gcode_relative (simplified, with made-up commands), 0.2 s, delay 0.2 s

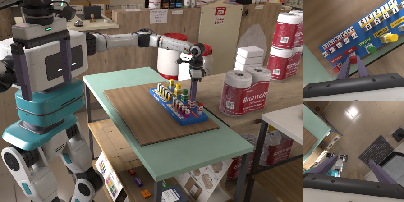R 410 -332 457, 0 0 -100, 0 -100 0, 128. L 506 517 93, 0 0 -100, -49 87 0, 25. Base. Camera 986 -835 788, -42 79 -45, 87 49 3

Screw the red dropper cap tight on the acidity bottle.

T2 G91 G1 X0.0 Y0.0 Z0.0 A0.0 B0.0 C0.0 S40.0
